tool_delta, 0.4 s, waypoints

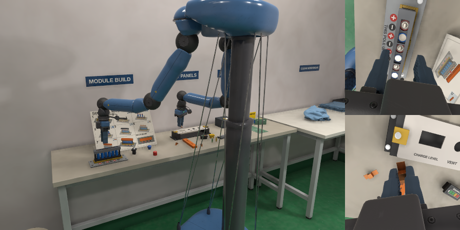R 52 522 1734, -5 99 14, 63 -7 77, 12. L -419 514 1387, -2 99 -12, -46 9 88, 40. Base. Camera 645, 0 25 97, 100 1 0

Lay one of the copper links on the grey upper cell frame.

R500500500500500501497 L500500500500500500500 B503533512
